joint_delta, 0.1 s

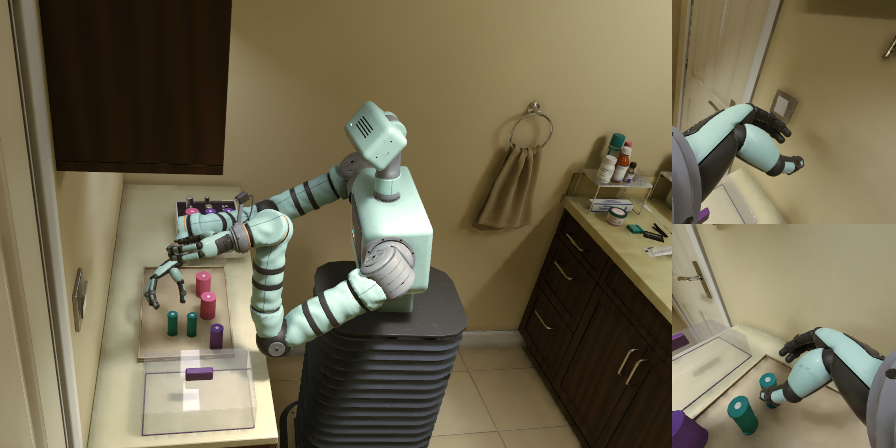R joints 64 12 -34 72 77 -62 58, 573 134 947, -27 69 -67, 93 36 0, 51, tips 12 8 105, 18 71 105, 3 71 106. L joints 56 14 10 132 32 -130 128, 541 268 1211, 89 -30 -33, -35 -93 -10, 31, tips 13 -17 104, 18 -61 105, 4 -61 105. Torso joints 227. Base. Camera 432 1388 2013, -16 -83 -53, -99 10 14

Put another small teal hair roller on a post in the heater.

R499501500501501500500501t500500500i500500500m500500500 L500500500500500500500499t500500500i500500500m500500500 B500500500
